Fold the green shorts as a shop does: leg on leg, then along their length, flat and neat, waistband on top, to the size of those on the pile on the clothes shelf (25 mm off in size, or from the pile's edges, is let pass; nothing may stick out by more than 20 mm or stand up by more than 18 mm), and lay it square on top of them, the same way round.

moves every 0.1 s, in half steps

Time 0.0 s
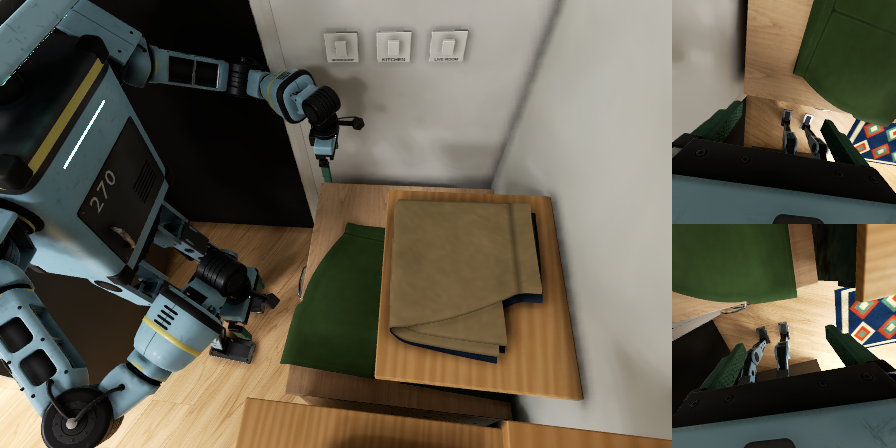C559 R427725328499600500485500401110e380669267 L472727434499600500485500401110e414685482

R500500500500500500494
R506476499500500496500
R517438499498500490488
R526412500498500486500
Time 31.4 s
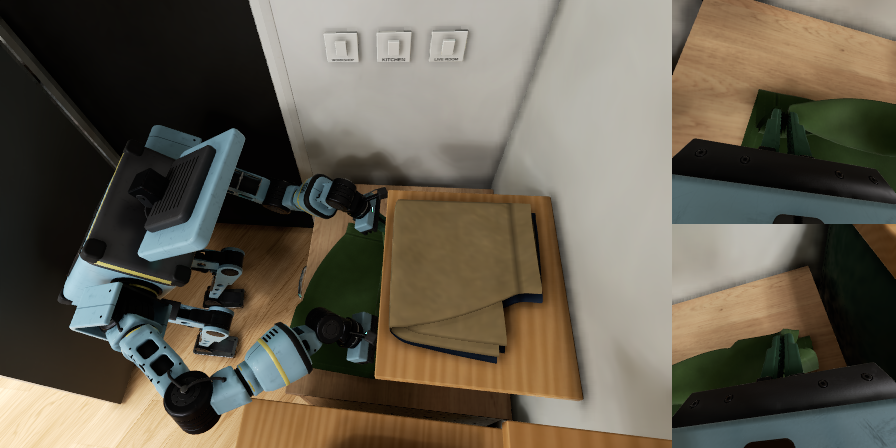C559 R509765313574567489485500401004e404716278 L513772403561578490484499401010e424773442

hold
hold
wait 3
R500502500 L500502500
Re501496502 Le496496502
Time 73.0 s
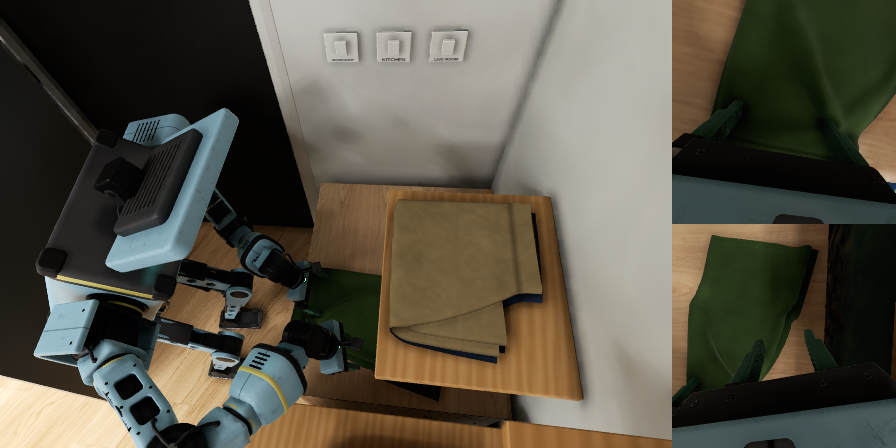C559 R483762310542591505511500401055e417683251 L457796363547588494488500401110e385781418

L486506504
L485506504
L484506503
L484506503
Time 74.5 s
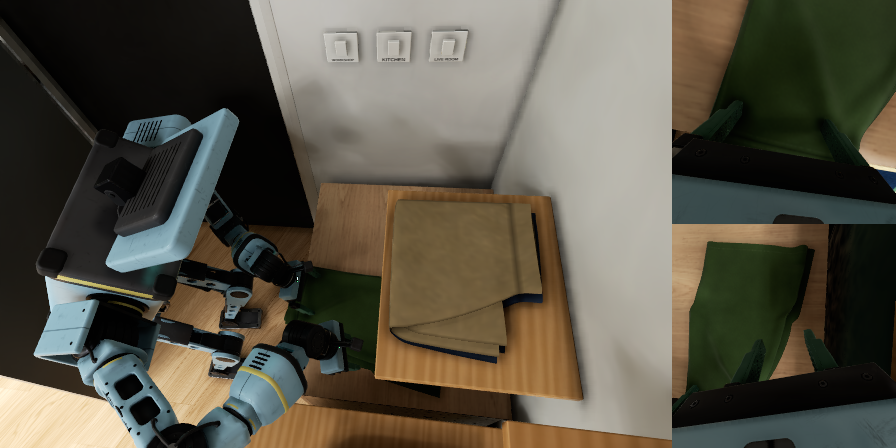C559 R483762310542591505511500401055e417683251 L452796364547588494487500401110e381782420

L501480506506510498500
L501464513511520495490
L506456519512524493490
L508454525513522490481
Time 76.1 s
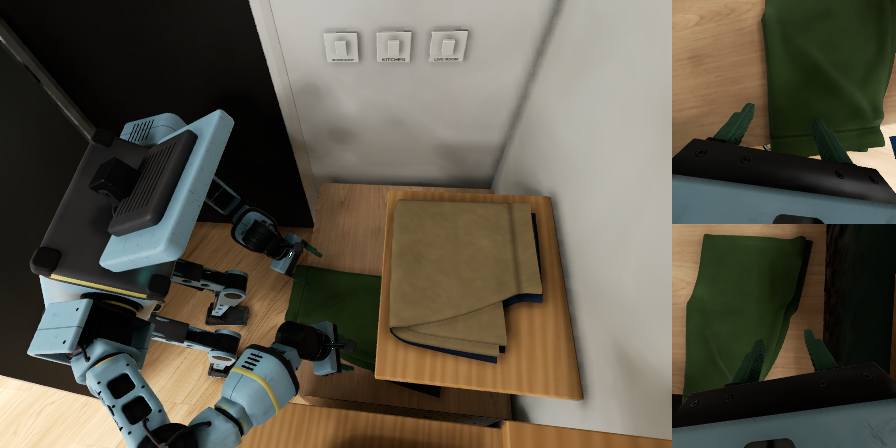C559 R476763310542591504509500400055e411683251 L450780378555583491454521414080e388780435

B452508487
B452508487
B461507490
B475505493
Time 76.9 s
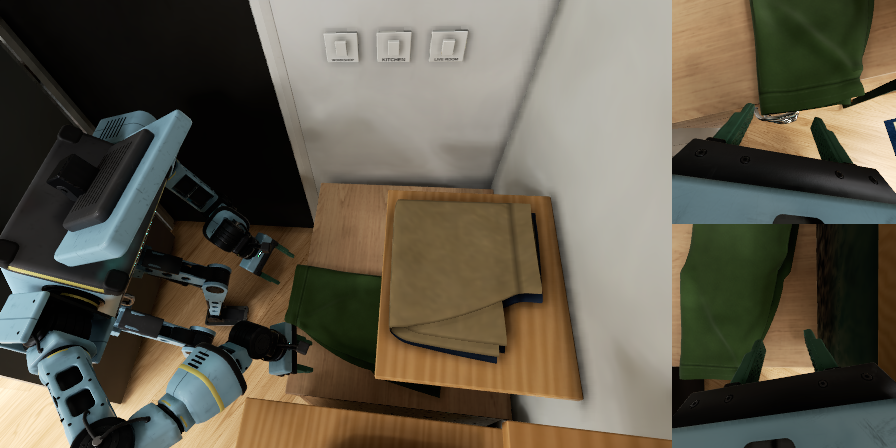C559 R454763310542591502506500400055e384683254 L431780379555583489451521416080e369780439

hold
hold
hold
L498504505507510491497
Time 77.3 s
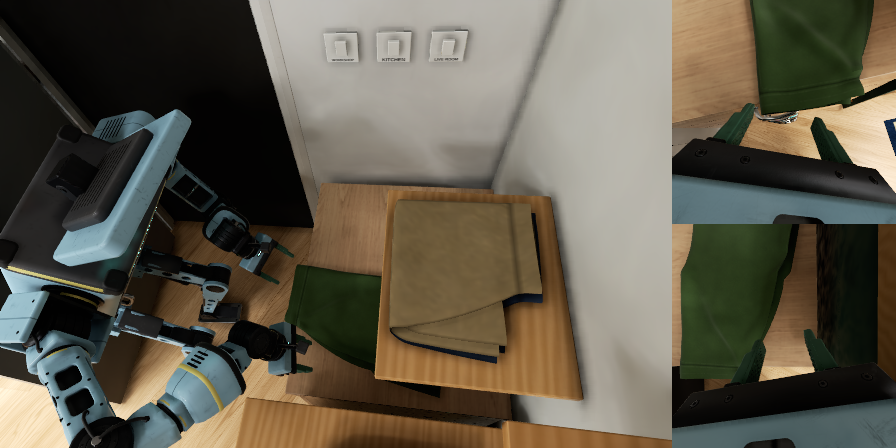C559 R454763310542591502506500400055e385683254 L431780379556582488450522416080e369780439

L497508512515518480496
L497512514518522477500
L497512512518522477500
L496512511518522477500
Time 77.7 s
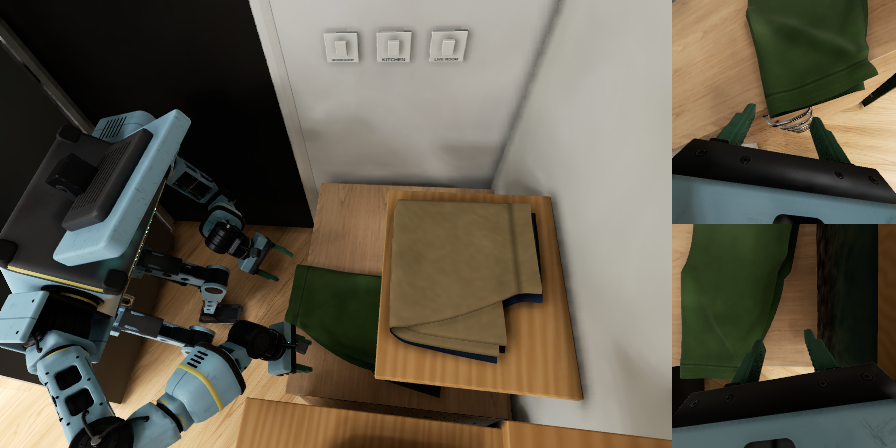C559 R454762310542591502506500400055e384683254 L430782382567573489443542429076e368780449

L498512510518524477496
L499512509518524477500
L499512509518522475500
L501514508518522475500
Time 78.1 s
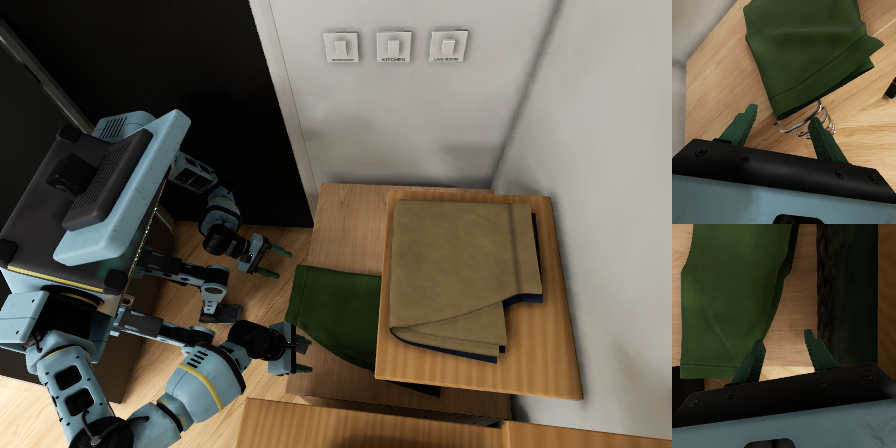C559 R454762310542591502506500400055e384683254 L429785384577563486441559445072e367778460

L501514508518522477496
L501514506518522477500
L502514506517522478500
L502514506517522478500
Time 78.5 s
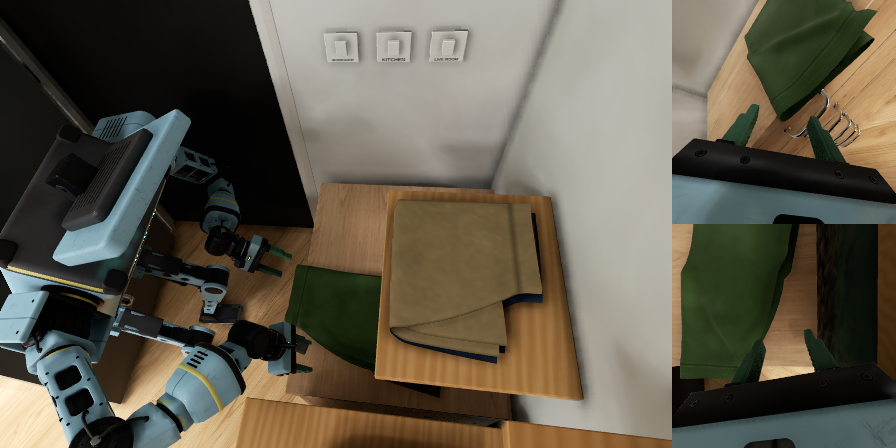C559 R454762310542591502506500400055e384683254 L430788385584551481446576464068e366774470

L502514504518522477496e507480536
L501516502518522477500
L503516501518522477500
L503516501518524477500
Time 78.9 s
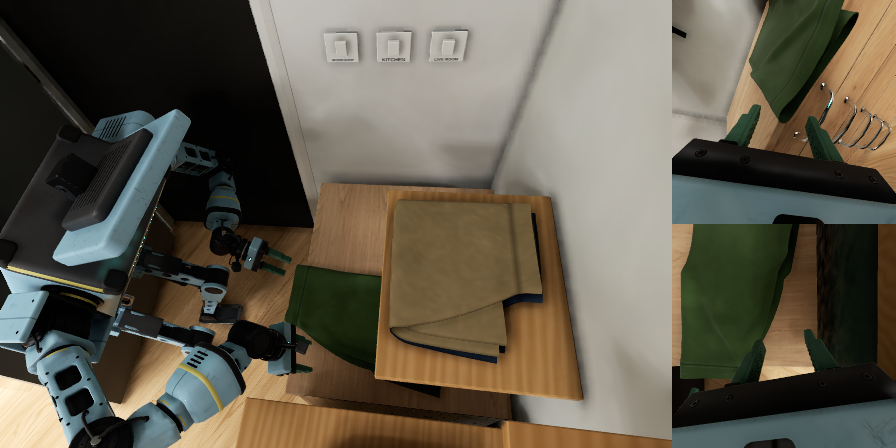C559 R454762310542591502506500400055e384683254 L430791386588539472456588483064e367770477

L504516500518524477496
L504516500518522477500
L503514501517520478500
L502508499510512487500
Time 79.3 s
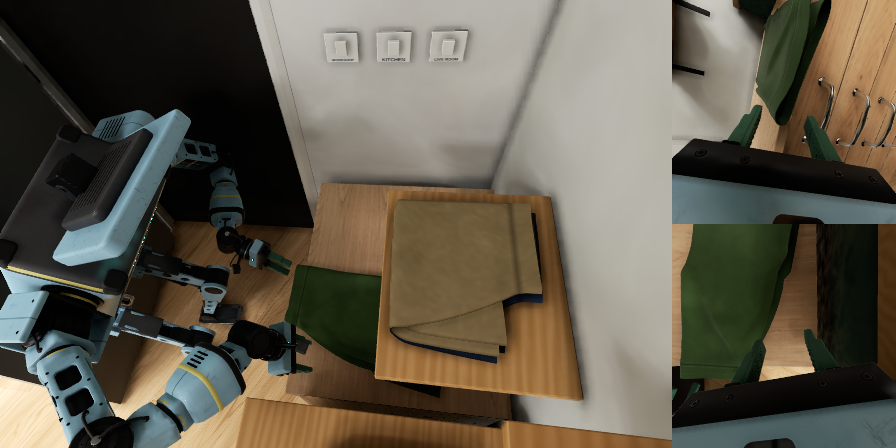C559 R454762310542591502506500400055e384683254 L431795386588527461472596504060e368767482

L500504500503504497500
hold
hold
hold
R498504505503502501500
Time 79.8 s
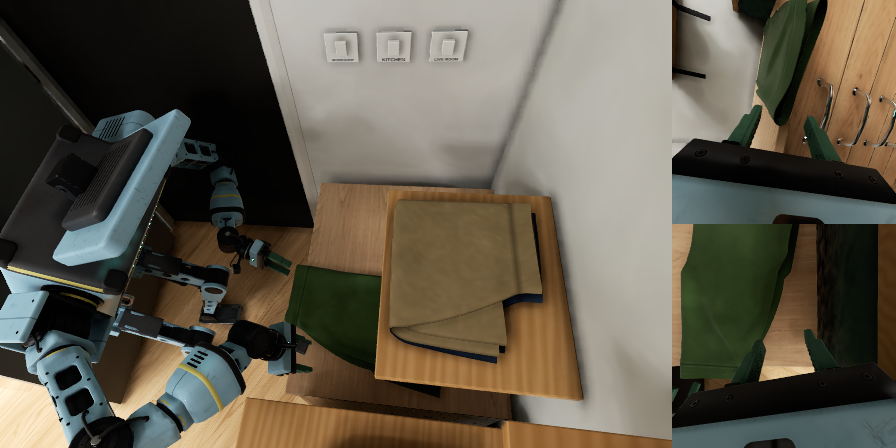C559 R454763310542591502506500400055e384683254 L431795386588527461473596504060e368767482

R494510516510504502500
R490516528517504504500
R486522539522506506500e506508504
R482526549528510510500e509510507
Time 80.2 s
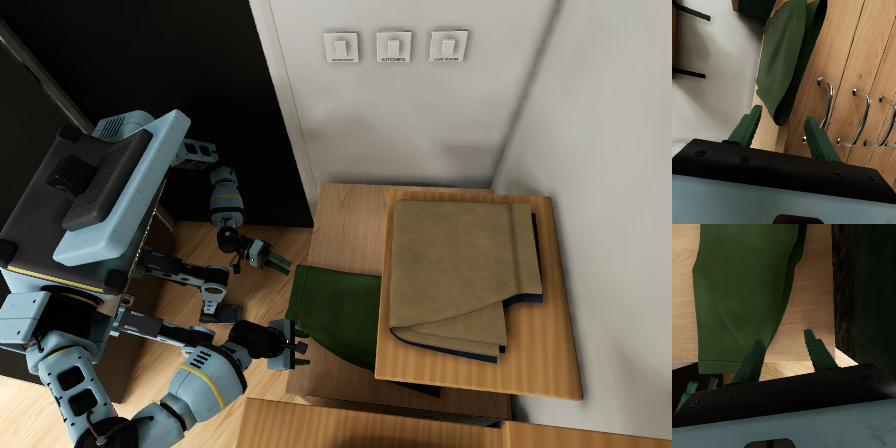C559 R451767317539591513501514401055e385685254 L431795386588527461472596504060e368767482

R476530560533514512500e507518501
R470532567539516516500e507524501
R466530578545520520500e511532504
R463526586551524522500e511536506
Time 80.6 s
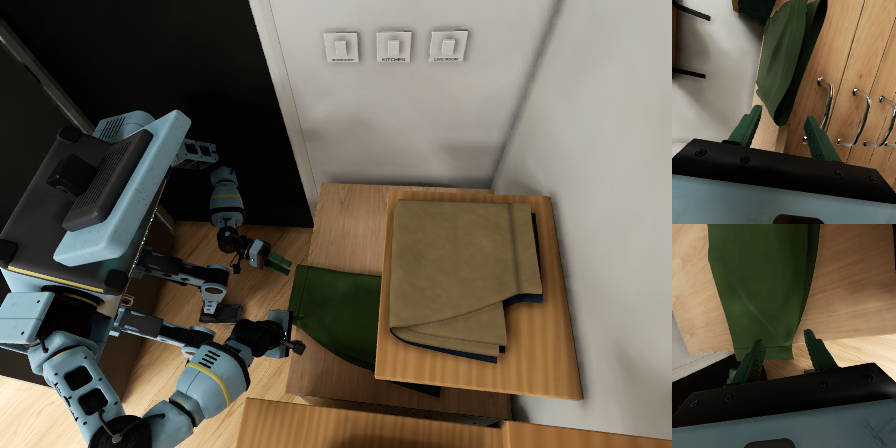C559 R444773332531588536483542411055e388691255 L431795386588527461472596504060e368767482

R458524590555528527500e508536503
R456514591557530532500e509536507
R456510591560534539500e510542509
R458504590562538543500e507548506
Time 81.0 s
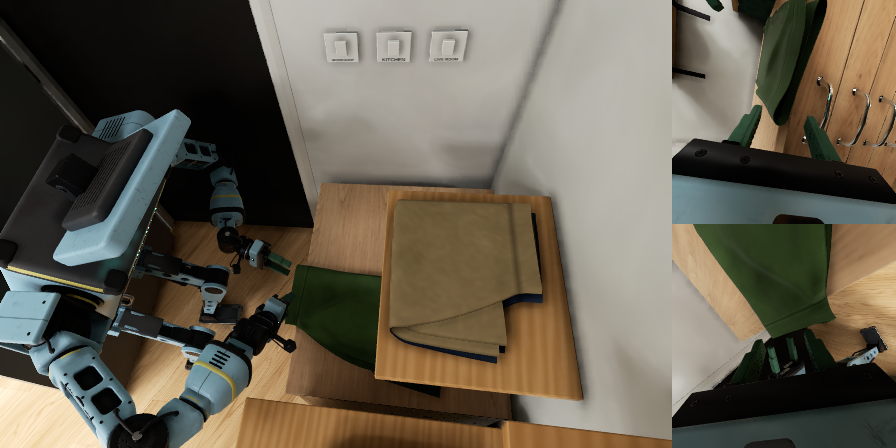C559 R435776352522572565449566444055e390699257 L431795386588527461472596504060e368767482

R461494586565540546500e505550507
R465488580566542552500e502554506
R472482571566544557500e501554508
R480478561567546560500e499556509
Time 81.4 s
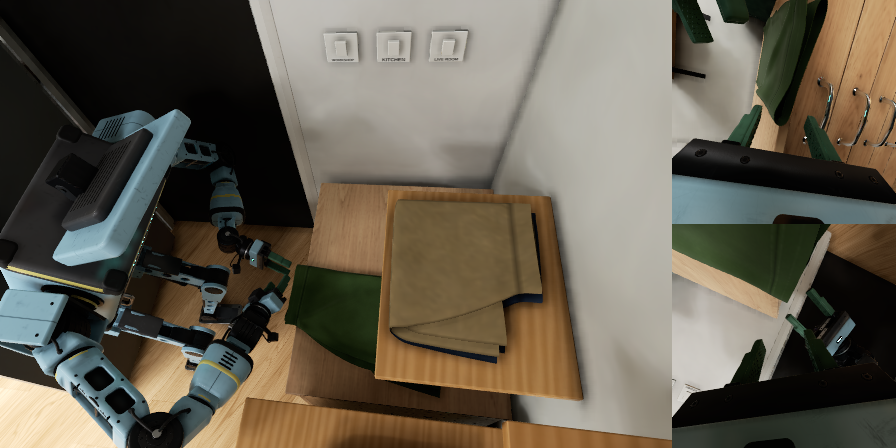C559 R428773369525544587414551499055e391710258 L431795386588527461473596504060e368767482

R488480549568548562500e498558510
R495480535567548565500e493560509
R502484521567548565500e491558510
R508492508565548566500e489556511
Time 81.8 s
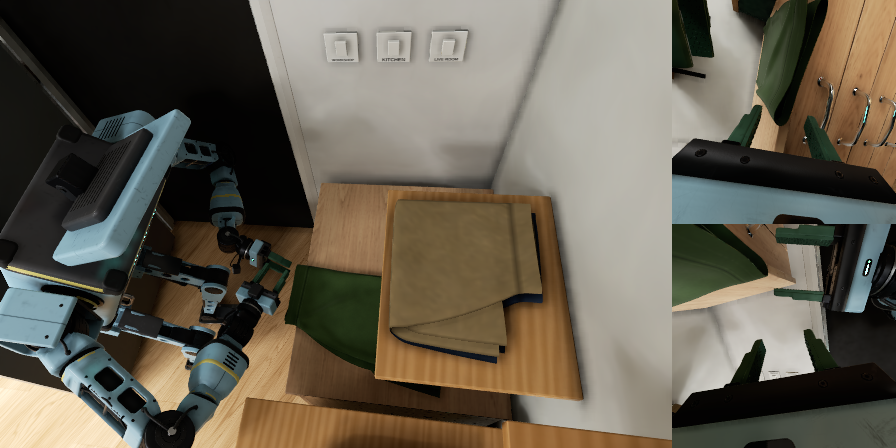C559 R428770376544515589411493545055e390722261 L431795386588527461473596504060e368767482

R511500495564548564500e488556512
R513508484563548560500e486554513
R512520473560546559500e483552512
R509528466559546555500e481550512
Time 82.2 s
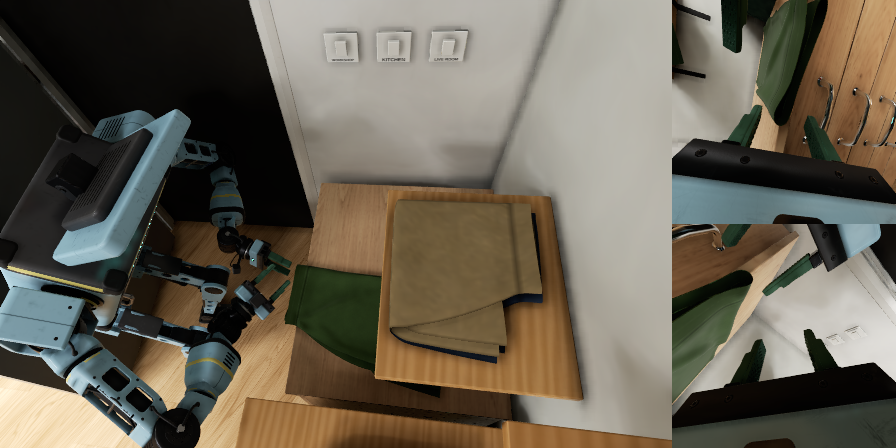C559 R430773372569504572447434554055e387734263 L431795386588527461472596504060e368767482

R504534459554546551500e481548512
R499538457550546546500e481544512
R494542455546544541500e480542513
R489544455542542537500e480538513
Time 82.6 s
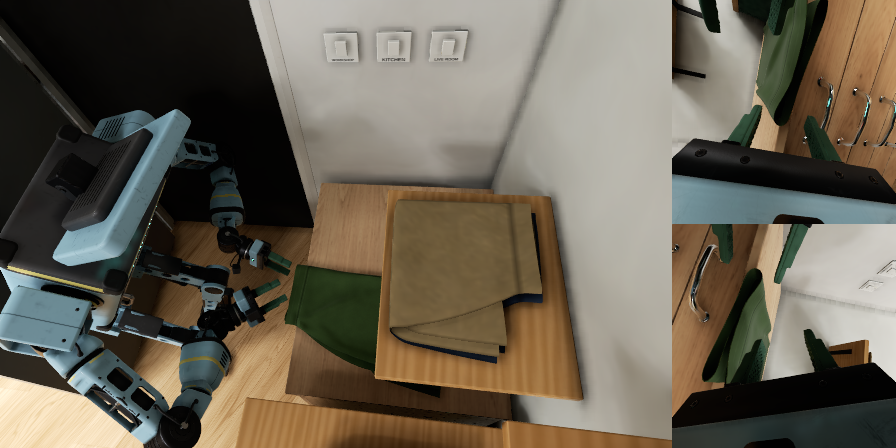C559 R430781362588509547491406534055e382743266 L431795386588527461473596504060e368767482

R483544455538540532500e481536512
R480542459532538528500e482532510
R479538461528534525500e482528510
R479532466524530520500e484522509
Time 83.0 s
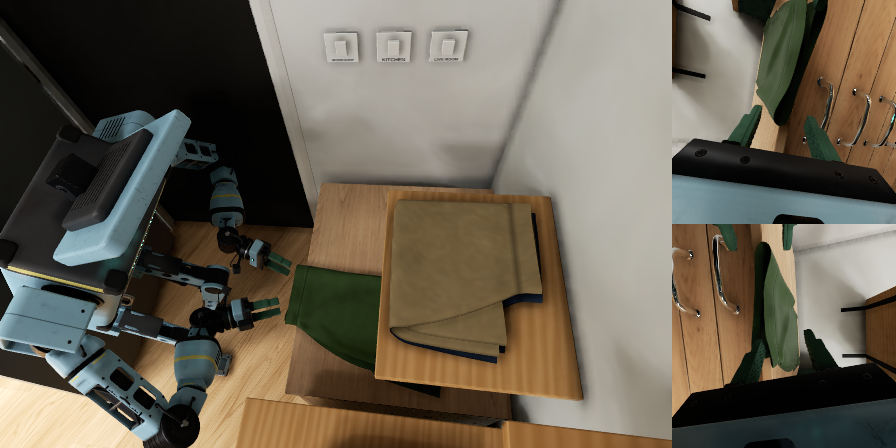C559 R425790353595520525518402510055e378750268 L431795386588527461472596504060e368767482

R479528472518526516500e486520508
R482524477514520512500e490516507
R484518483510516509500e492512506
R490512487507512506500e495508504
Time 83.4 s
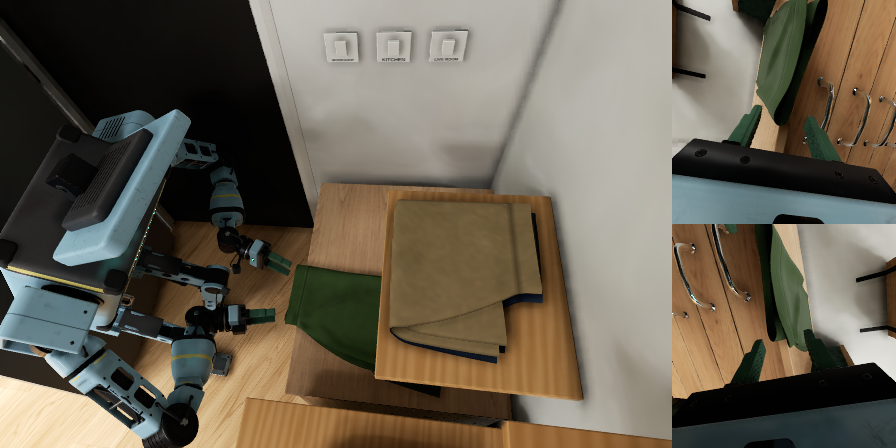C559 R421794348596526513526404497055e376754269 L431795386588527461473596504060e368767482

R495506493503506503500
hold
hold
R515506504500500500511 L509504496500500500503
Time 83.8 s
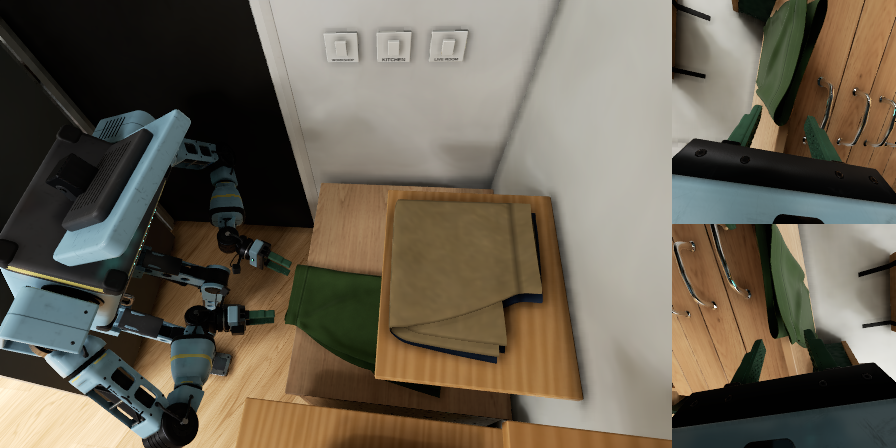C559 R421795348596527511527404496055e375754269 L431795386588527461472596504060e368767482

R528512510 L519506494
R535512511 L521508493
R535508511 L521508493
R534506509 L520506491e516498491
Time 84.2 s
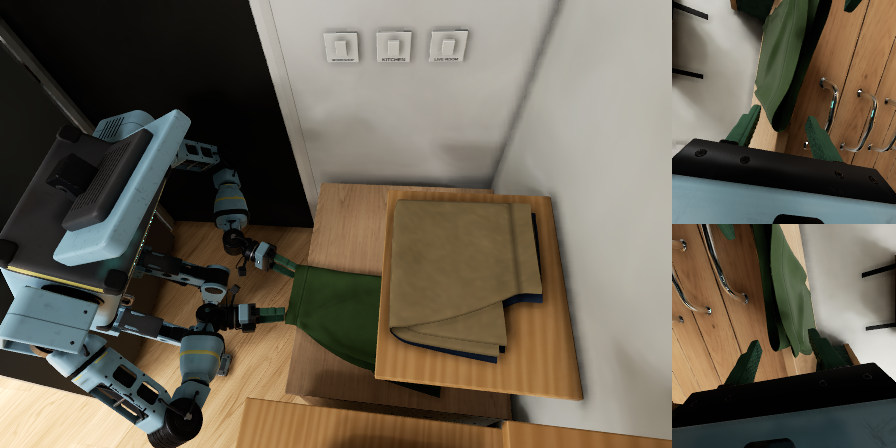C559 R429797350596526511527404496066e378755272 L436797384588527461473596504063e370768480

R535506507 L520504491
R537504506 L520504491
R535500505e518490507 L521504493
R520498502 L514502496
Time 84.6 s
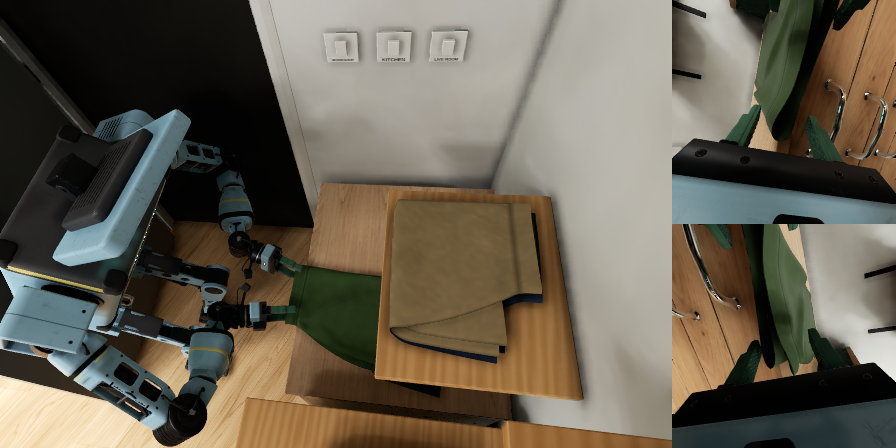C559 R436798351596526511527404496066e381753274 L440798382588527461473596504063e373768478

L504500498
hold
hold
R500500500500500500476 L500500500500500500477
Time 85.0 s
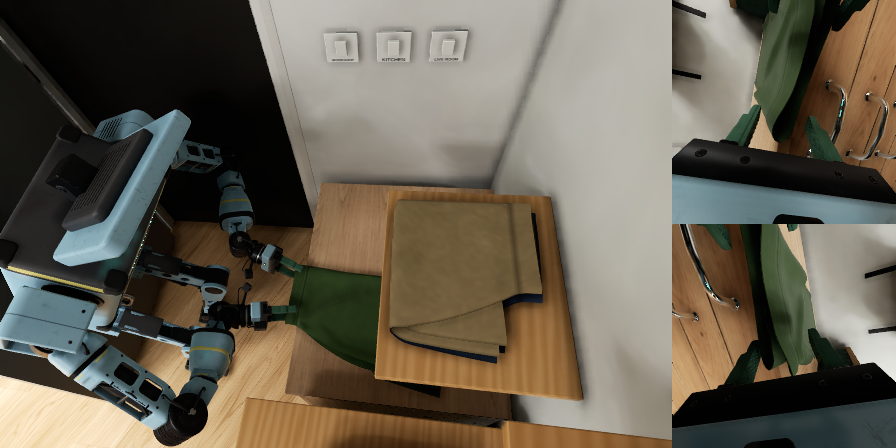C559 R437798351596526511527404496066e381753274 L440798382588527461473596504063e373768478

R500500500500500500460 L500498500500500500460
R502498499500500500460 L502498499499500498463
R502498499500500500460 L502498499499500498460
R502498499500500500468 L500498500500500500490
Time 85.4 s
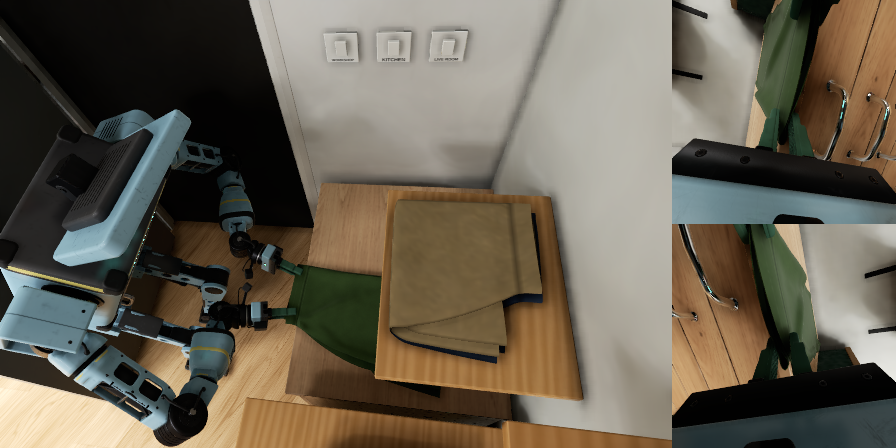C559 R437798351596527511527404496017e381753274 L440797382588526460473596504014e373768478

R500498500 L500498500500500500493
L501498502500500500492
L500500500500500500495
L500500500
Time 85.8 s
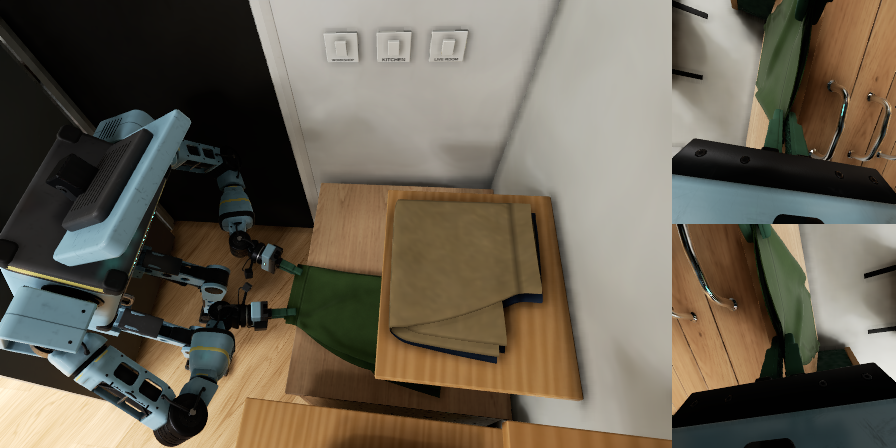C559 R437797351596526511527404496006e381753274 L440797382588526460473596504005e373768478

hold
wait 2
L500500500500500500490
hold
hold
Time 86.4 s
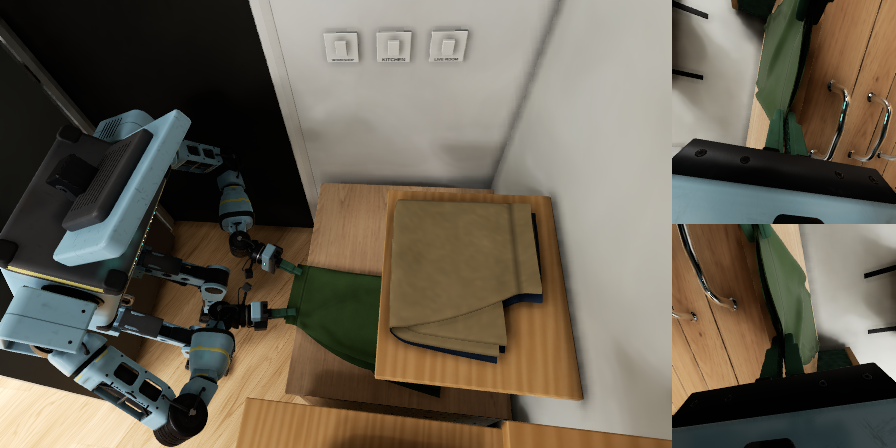C559 R437797351596526511527404496006e381753274 L441797382588526460473596504004e373768478

R500496500e488504497 L500498500
R500486500e462514492 L500488500e477498497
R500472500e443514489 L500472500e457496492
R500460500e439506494 L500460500e455486491
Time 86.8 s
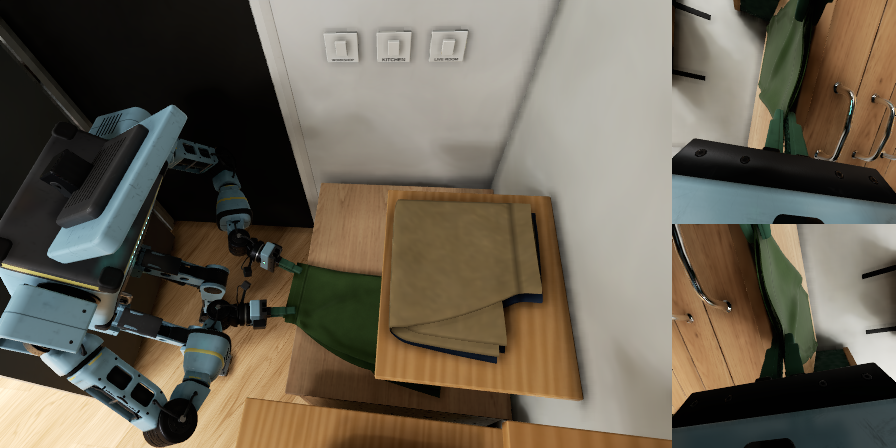C559 R437793351596527511527404496006e374755273 L441792382588526460473596504004e369767477

R502450499e442496497 L503450501e461478491
R501446497499500498500e447492499 L500444500e466476491
R500450500e458486503 L500450500499500498500e473474492
R500458500e466482506 L500458500e477470492
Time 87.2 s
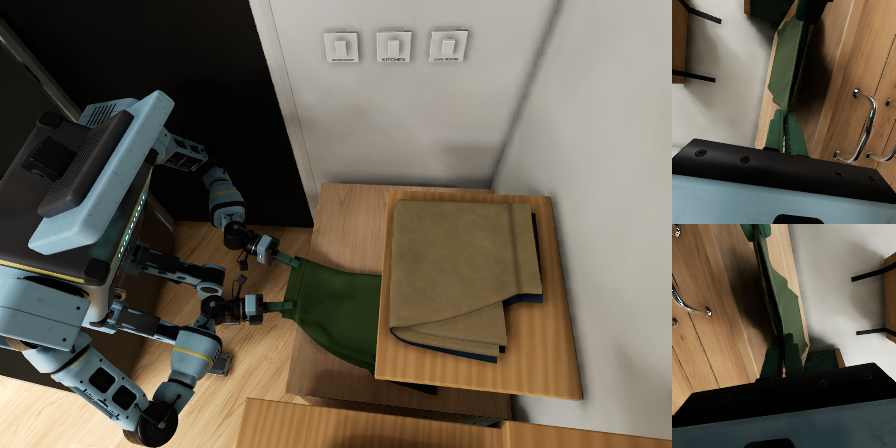C559 R437782351596526511527404496006e363753273 L441781382588526460473596504004e362762475

R500460500e468478507 L500460500e479468492
R500456500e468478507 L501456502e481468491
R500456500e469478509 L500458500e482468493
R500460500e471476508 L500460500e483468492
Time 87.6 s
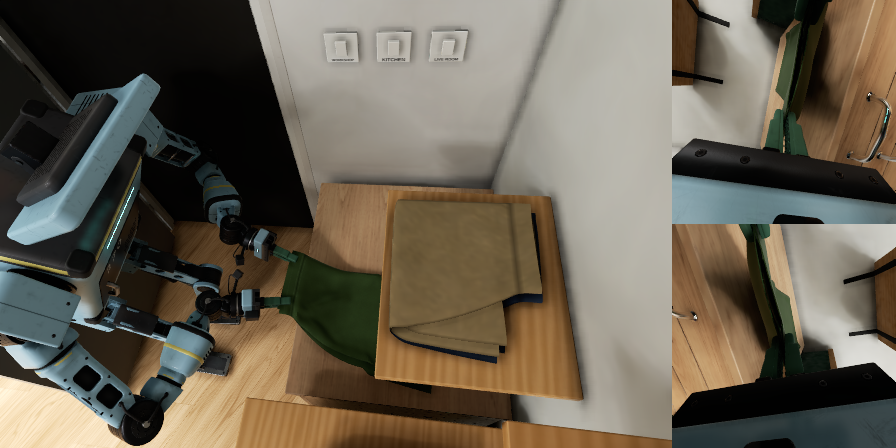C559 R438772351596526512527404496006e356748274 L441772382588526460474596504004e358755473

R499462498e472476510 L500460500e481468491
R497460499e468476512 L500460500e478468490
R498462501e463478516 L498462501e477466488
R498468501e459478520 L498468501e475466487
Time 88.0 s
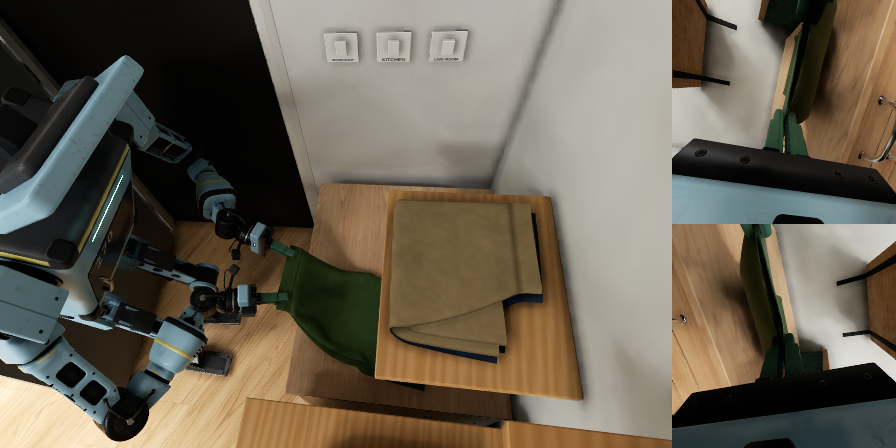C559 R437764351596526512527404496006e350743277 L441763382588526460474596504004e354747471

R497480499500500500500e457482523 L498480501e471472484
R496494500e461498521 L496494502501500502500e474488485
R496502500501500502500e475508513 Le483502492
Re491506504 L498500501
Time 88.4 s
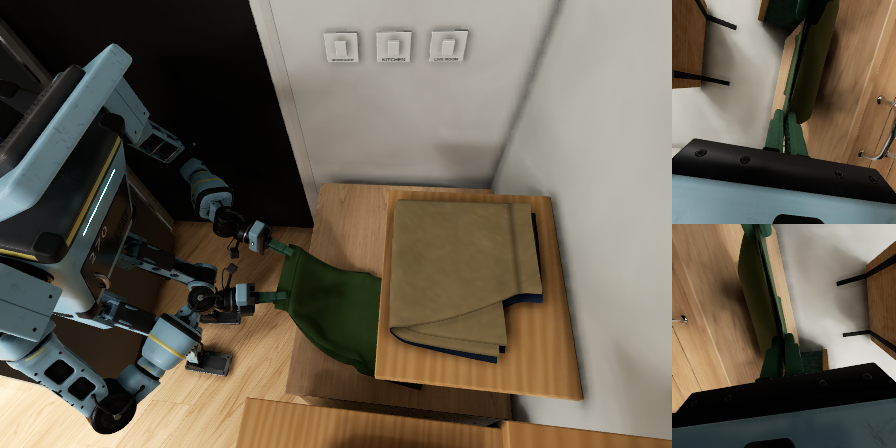C559 R437763351595527512528404496006e342741281 L440762382588527460472596504004e349744468

hold
hold
hold
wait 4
Le518494512
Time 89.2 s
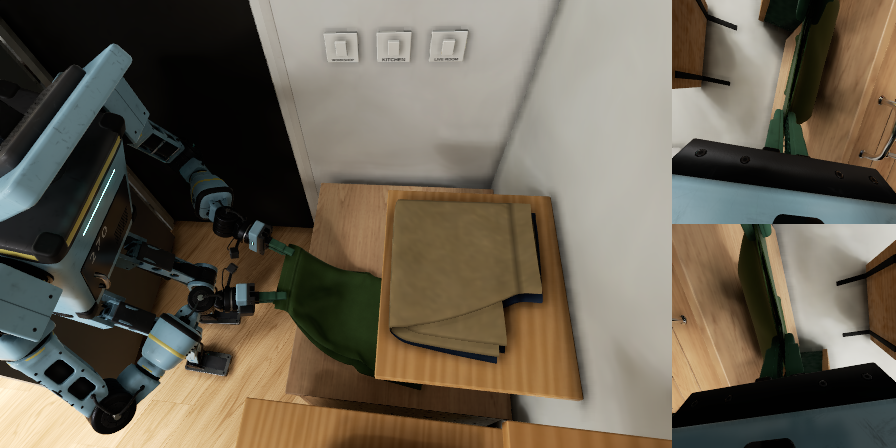C559 R437763351596527512528404496006e342741281 L440762382588527460473596504004e349744468

Le538484523
Le546478526
Le547476523
Le548476521
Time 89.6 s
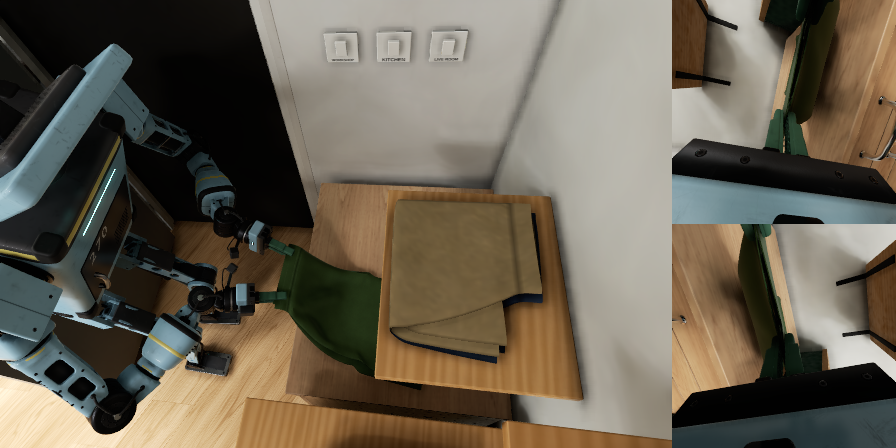C559 R437763351596527512528404496006e342741281 L440762382588526460473596504004e358740473

Le547476519
hold
hold
hold
hold
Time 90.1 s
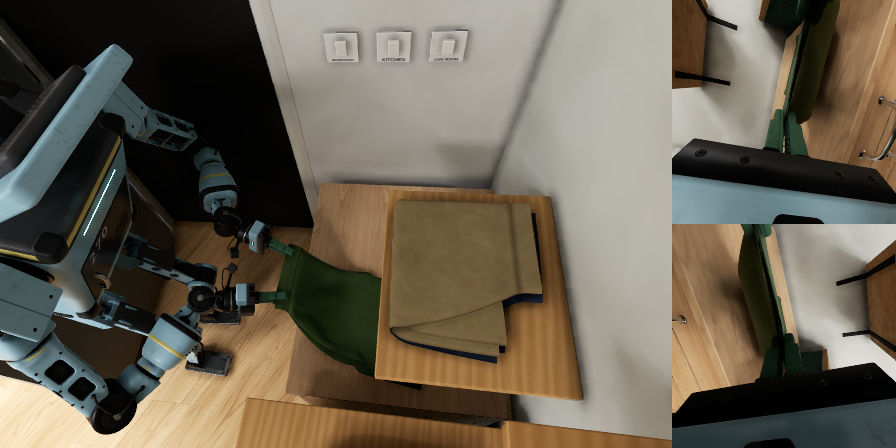C559 R437763351596527512528404496006e342742281 L440762382588527460473596504004e364737475

hold
hold
R500498500e519488489
Re541476478
Re550470474
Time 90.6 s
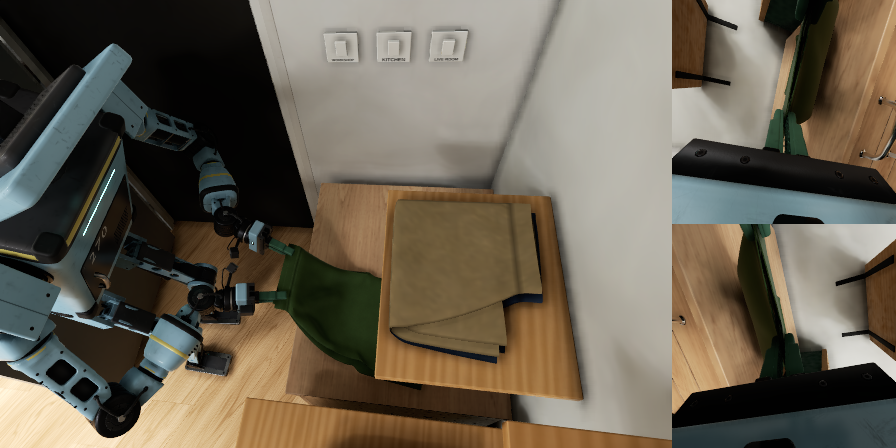C559 R437762351596527512528404496006e346739279 L440762382588527460473596504004e364737475

Re553468477
Re553466482
Re552464484
Re552464489
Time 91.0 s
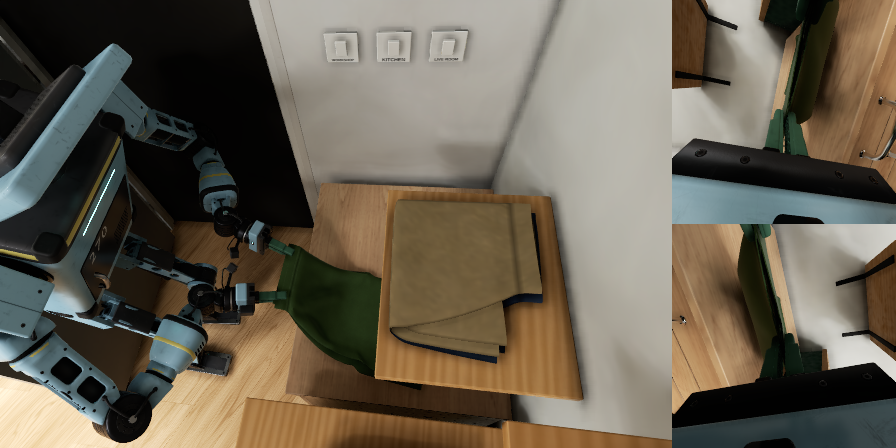C559 R437762351596527512528404496006e357732274 L440762382588527460473596504004e364737475

R500498500e553464492
Re552462495 L500500500
R501498502e550460500
Re550460505
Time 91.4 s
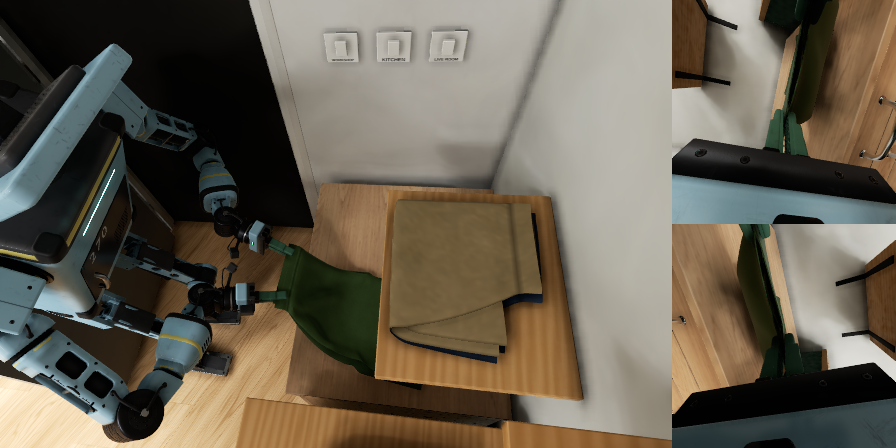C559 R437762351596527512528404496006e369723273 L441762382588526460473596504004e364737475

Re548462506
hold
Re510490502
R498500501499500498500
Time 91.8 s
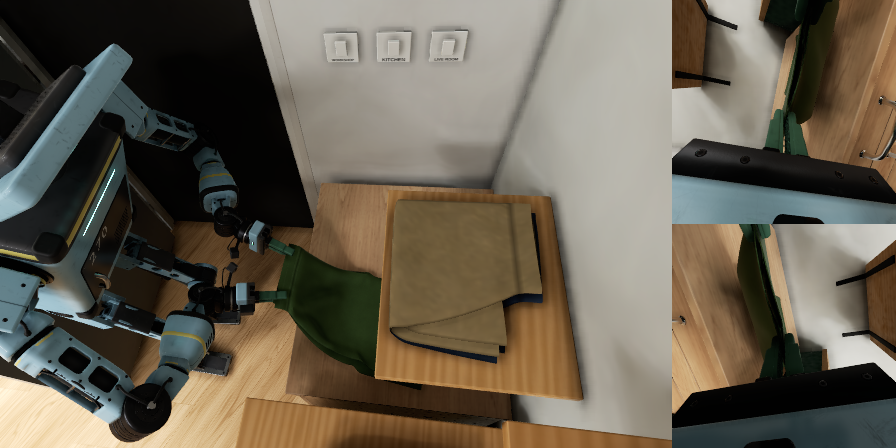C559 R437762351596527511528404496006e375718274 L441762382588526460473596504004e364737475

hold
hold
hold
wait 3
R497484497503498507500 L497482499501498508500e518490506
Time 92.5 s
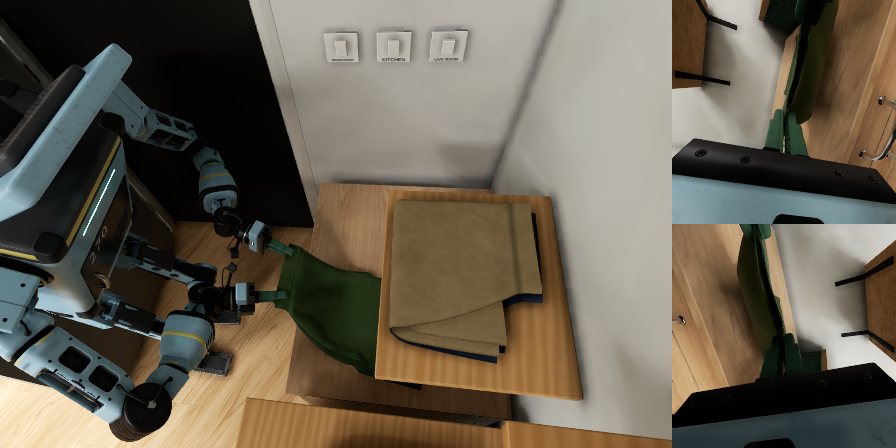C559 R437763351596527511527404496006e375718274 L440762382588527460473596504004e364737475

R496470495504498515500 L495466498503498516500
R496462495504498520500 L495462498503498518500
R494464496504498520500 L492466497504498520500
R492464497504498520500 L492464497504498520500
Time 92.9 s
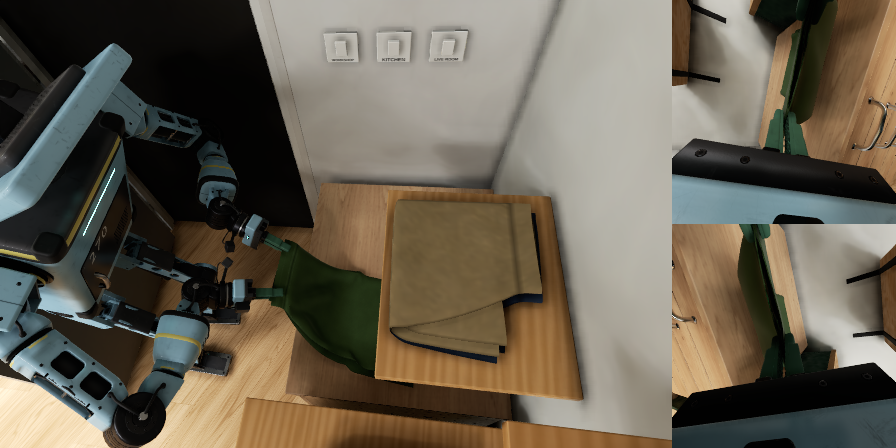C559 R435754350590541514542409493006e376712269 L439753381583541463458591506004e370733476

R492464497502498521500e514462481 L490462498504498520500
R492462497502498521500e516460482 L490462498504498520500
R492464497504498520500e513464484 L490462498504498520500
R489466496504498520500 L489462496502498521500
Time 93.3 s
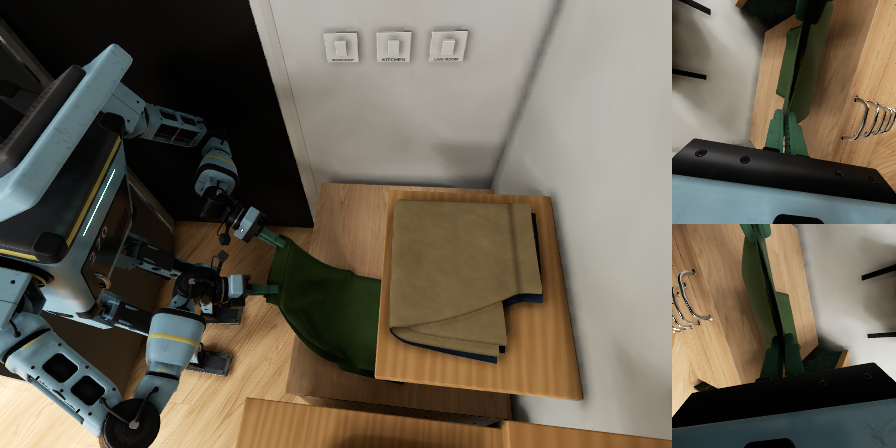C559 R434747350583554517556417492006e379705265 L437745381577554465445583508004e376731475

R489462496502498521500 L488462497502496521500
R488464497502498521500 L488464497504496520500
R488464497502498521500 L488464497504498520500
R486464497504498520500 L486462497502498521500
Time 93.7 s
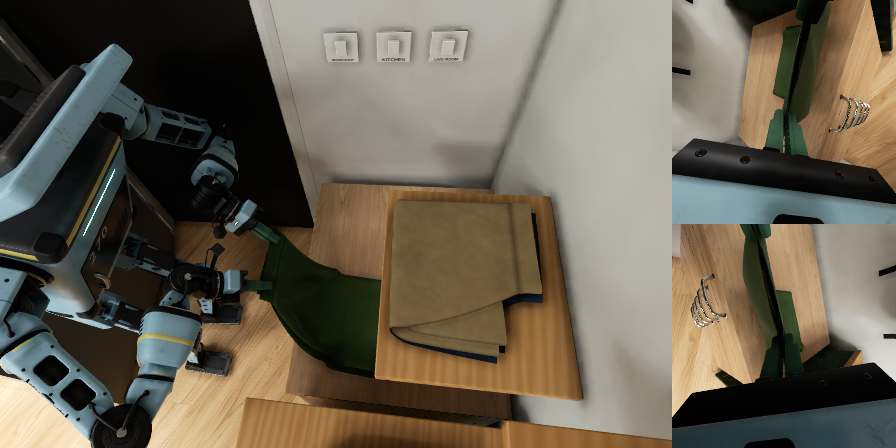C559 R431740349574564519566426491006e381697262 L434738380569564467434575509004e383729470

R485462496504498520500 L486462497502498521500
R485464496502498521500 L483464496504498520500
R485464496502498521500 L483464496504498520500
R481464497502498521500e507458491 L483464496502498521500
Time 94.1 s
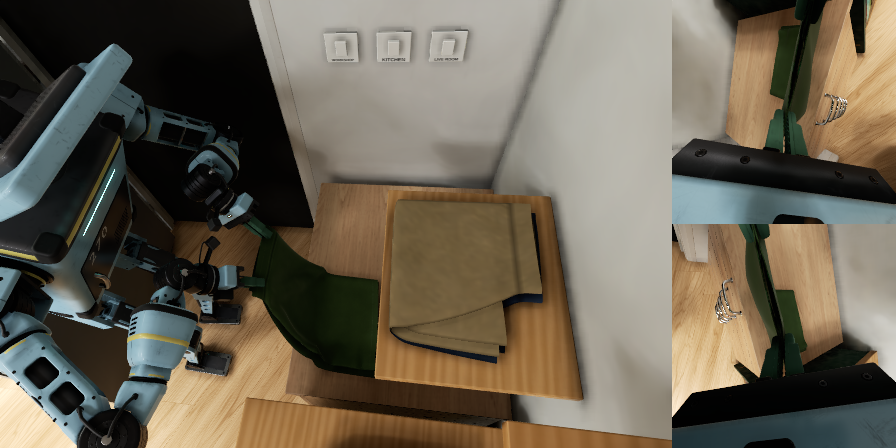C559 R428731348562575522578439491006e382690260 L430729379557576470422562509004e390726463

R481466497502498519500 L483466496502498521500
R489478496501498513500 L488480498
L496494500
hold
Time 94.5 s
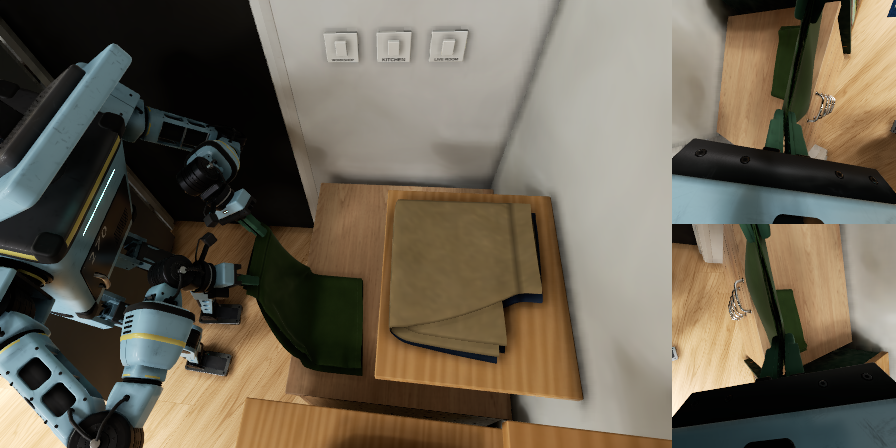C559 R426727348556580523583445491006e383684259 L428725379552580471418556510004e394724459

hold
hold
hold
hold
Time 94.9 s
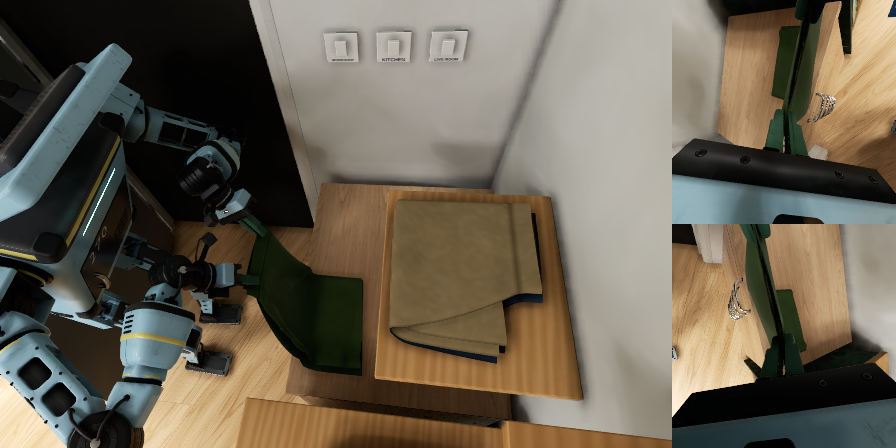C559 R426727348556580523583444491006e383684259 L428725379552580471418556509004e394724459

L500500500501500502500
hold
hold
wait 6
R494494502498504501500 L501498502496502502500
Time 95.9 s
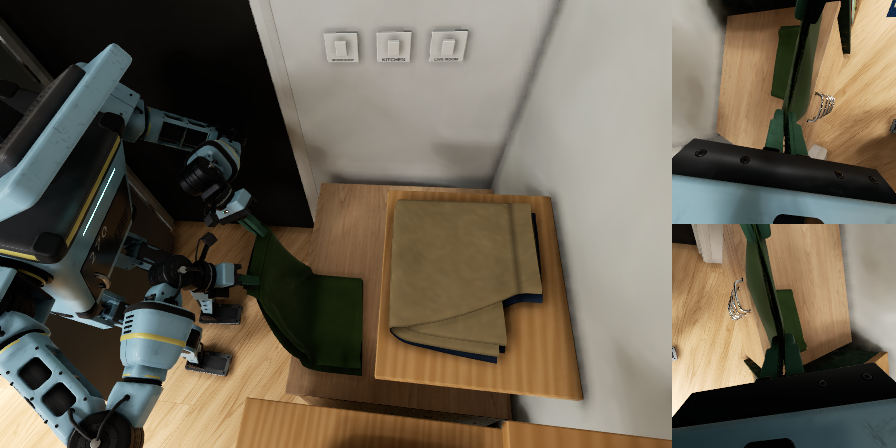C559 R426727348556580523583444491006e383685259 L428725379551581471418556510004e394724458

R491488504494508501500 L499496503494504502500
R492484506492508501500 L500494504492504501500
R491484504492508501500 L499494503492504501500
R492484501492506501500 L498494501492506501500
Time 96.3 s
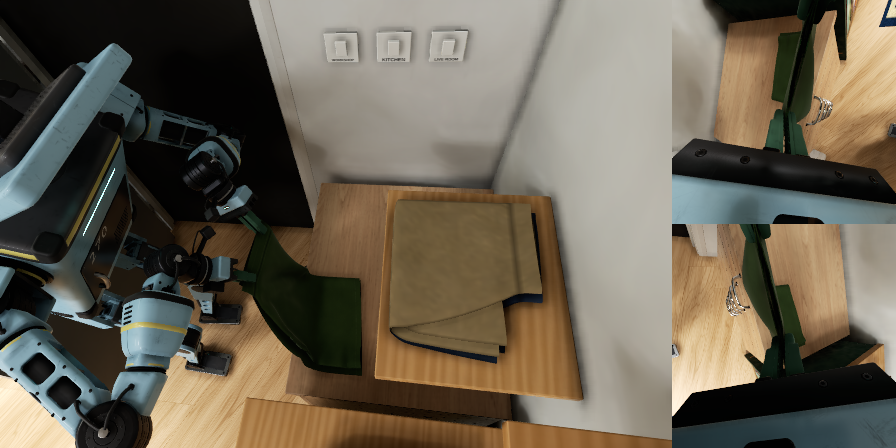C559 R424724348557581516582444489006e387683263 L428724379549580465417555509004e392725461

R493486503492506501500 L499494503492508501500
R493486503492506501500 L499494503492506501500
R491486504492506501500 L499496503494506501500
R494490502 L500498500496504500500
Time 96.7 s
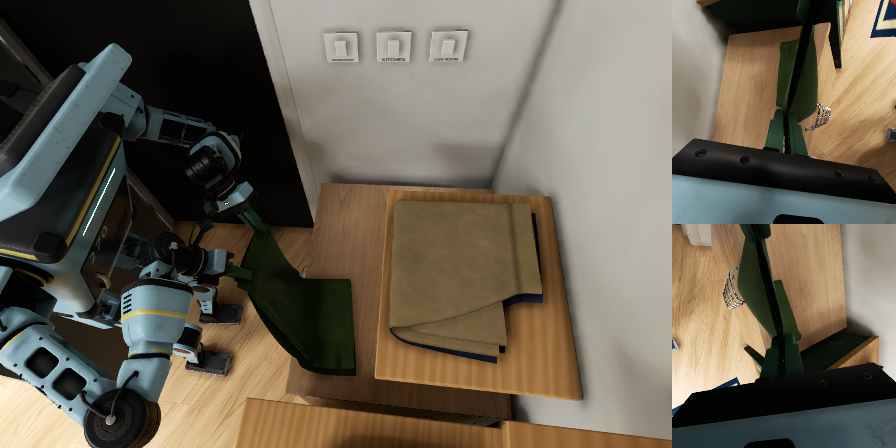C559 R422722349557582508582444489006e390681267 L428723380547578458417555510004e390725465

L500498500
hold
L500500500
hold
